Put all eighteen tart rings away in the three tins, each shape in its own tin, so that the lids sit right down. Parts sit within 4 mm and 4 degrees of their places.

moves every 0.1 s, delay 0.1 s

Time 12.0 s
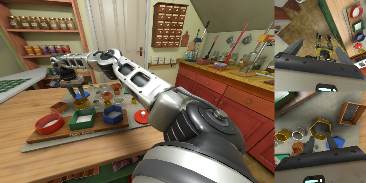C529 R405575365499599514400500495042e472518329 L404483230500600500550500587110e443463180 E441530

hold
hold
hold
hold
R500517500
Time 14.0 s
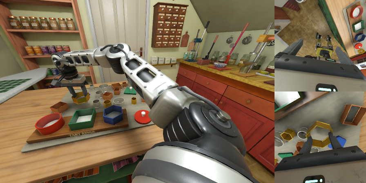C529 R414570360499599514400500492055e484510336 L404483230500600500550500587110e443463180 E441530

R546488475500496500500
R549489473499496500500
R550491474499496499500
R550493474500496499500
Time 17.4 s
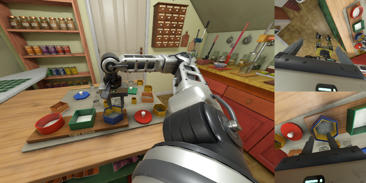C529 R471570337497599511401499484045e541521347 L404483230500600500550500587110e443463180 E441530

R554501513496516500500
R555503513496516500500
R555505513496515499500
R555507513497515499500e537531467
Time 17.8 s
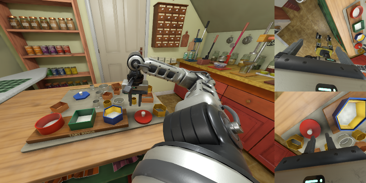C529 R494571343498600506400498507034e561539339 L404483230500600500550500587110e443463180 E441530

R555509513497516499500e535518464
R556511513497516498500e534507462
R549511512497514498500e530498465
R539509510498511498500e522490473
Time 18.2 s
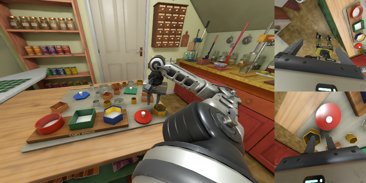C529 R518575348500600501405500530034e576549324 L404483230500600500550500587110e443463180 E441530

R525506507499507499500e514491482
R511503503e507494491
hold
hold
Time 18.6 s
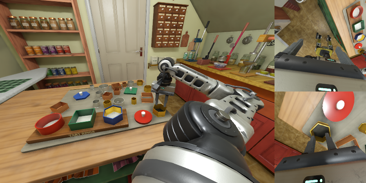C529 R526577351501600499407501538034e583546315 L404483230500600500550500587110e443463180 E441530

hold
R500514500500501500500e503492496
R501527500e506486492
R501524500e507487492
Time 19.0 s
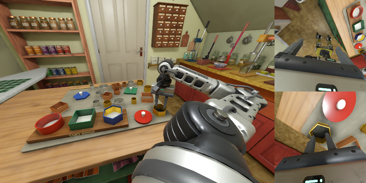C529 R526581351501600499408502538034e584545314 L404483230500600500550500587110e443463180 E441530

R500512500500500500513e503491497
R500505500
hold
hold
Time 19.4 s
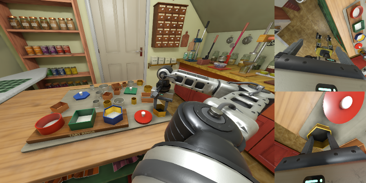C529 R527586351501600499408502538046e586541313 L404483230500600500550500587110e443463180 E441530

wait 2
R500478500e500487502
R497457500500501500500e498481507
R483462496500503500500
R466479492500506500500
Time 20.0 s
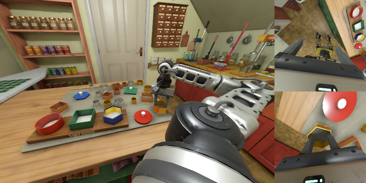C529 R525575351501600499408501540046e584536316 L404483230500600500550500587110e443463180 E441530

R454486489500509500500
R448487487500511500500
R446488487500511500500
R446490487500511500500
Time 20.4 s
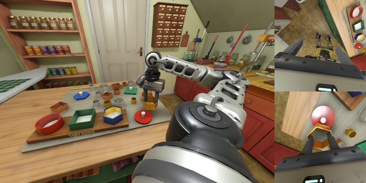C529 R508570346502600499413502550046e574534328 L404483230500600500550501587110e443463180 E441530

R446492487500511500500
R445494487500511500500
R445496487500510501500
R447498488500510501500
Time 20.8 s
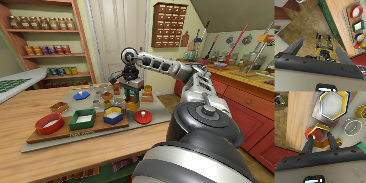C529 R485566340502600499423502563046e552532343 L404483230500600500550501587110e443463180 E441530

R455499490500509501500
R466501492500507500500e466496507
R482507495
R494511499500501501500
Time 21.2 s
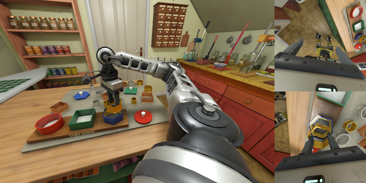C529 R465566335502600499431502573046e532532349 L404483230500600500550500587110e443463180 E441530

R500509500
R501504500
hold
hold
